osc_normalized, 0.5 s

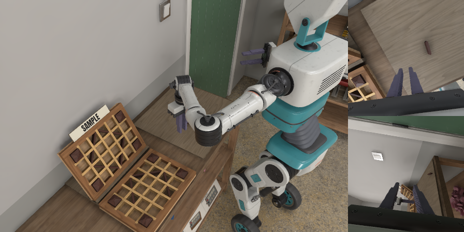R 420 -86 195, 42 91 0, 1 0 -100, 45. L 316 428 77, 0 0 -100, 0 -100 0, 19. Base. Camera -425 1073 1070, 57 -46 -68, -63 -78 0

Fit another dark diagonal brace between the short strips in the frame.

[0.000, 0.000, 0.000, 0.000, 0.000, 0.000, 0.30, 0.324, -0.485, -0.042, 0.003, 0.002, 0.292, 0.70, 0.000, 0.000, 0.000]
